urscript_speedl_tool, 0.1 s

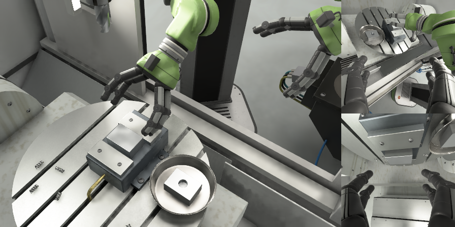R -85 590 475, -57 60 -57, 72 3 -69, 103, tips 19 -61 147, 18 58 147, -18 65 146, -18 -64 147. L 224 488 534, -72 69 1, -34 -36 87, 126, tips 18 74 147, 18 -74 147, -18 -74 147, -18 74 147. Camera 742, 1 78 63, 100 -1 0

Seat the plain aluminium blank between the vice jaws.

speedl(in_tool([-0.007, -0.019, -0.153, -0.07, 0.65, 0.06]), a=5) # right
rq_move(47) # right
set_thumb([0.000, 0.000, 0.000]) # right
set_index([0.000, 0.000, 0.000]) # right
set_middle([0.000, 0.000, 0.000]) # right
set_ring([0.000, 0.000, 0.000]) # right
speedl(in_tool([0.000, 0.000, 0.000, 0.00, 0.00, 0.00]), a=5) # left
rq_move(0) # left
set_thumb([0.000, 0.000, 0.000]) # left
set_index([0.000, 0.000, 0.000]) # left
set_middle([0.000, 0.000, 0.000]) # left
set_ring([0.000, 0.000, 0.000]) # left
